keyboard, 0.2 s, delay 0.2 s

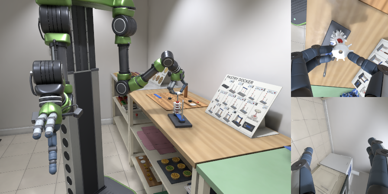R -228 255 432, 28 45 -85, 14 -89 -43, 126, tips 0 -75 146, 12 74 147, -12 74 147. L 205 315 1234, 8 100 4, 86 -9 50, 32, tips 0 26 130, 12 -23 131, -12 -24 130. Base. Camera 482, 0 26 96, 100 -1 0

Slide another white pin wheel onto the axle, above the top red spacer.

L> d1 f3 x15
